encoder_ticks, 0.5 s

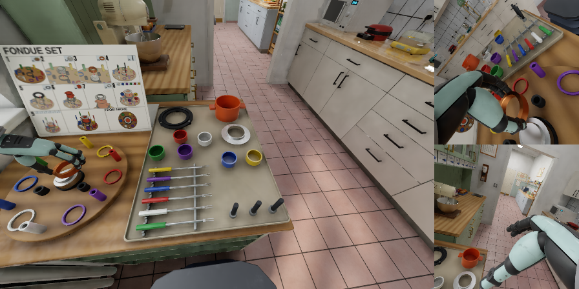R joints 141 89 -54 107 141 -122 124, 397 -221 497, 35 42 -84, 92 -33 22, 81, tips 13 -10 103, 18 89 104, 3 90 105. L joints 27 102 -12 107 155 -78 -39, 434 352 95, 0 -1 -100, -26 97 -1, 48, tips 13 -8 105, 20 -68 105, 5 -70 106. Torso joints 166. Base. Head -6 36. Camera 197 -9 426, 64 -9 -76, -11 -99 3
3653,3066,1431,3265,3648,662,3464,81,13,-10,103,18,89,104,3,90,105,2351,3203,1910,3267,3811,1162,1607,48,13,-8,105,20,-68,105,5,-70,106,166,0,0,2048,1976,2461

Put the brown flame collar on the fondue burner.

3654,3066,1430,3265,3648,661,3464,81,13,-10,103,18,89,104,3,90,105,2228,3244,1940,3218,3829,1239,1517,34,14,-25,103,19,-61,104,5,-61,104,166,0,0,2048,1976,2462
